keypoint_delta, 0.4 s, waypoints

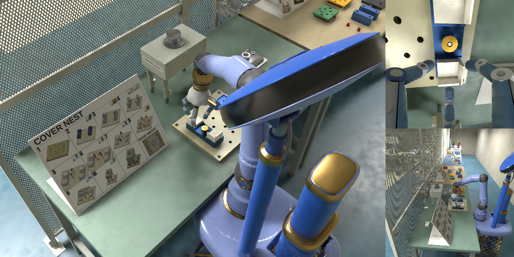R 14 1069 963, -11 99 -7, -95 -13 -29, 60, tips 0 -38 147, 33 19 147, -33 19 146. Base. Camera 1146, 0 76 65, 100 0 0

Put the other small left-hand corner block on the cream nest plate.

R414366467529493529527513505t500500500i500500500m500500500 B500500500
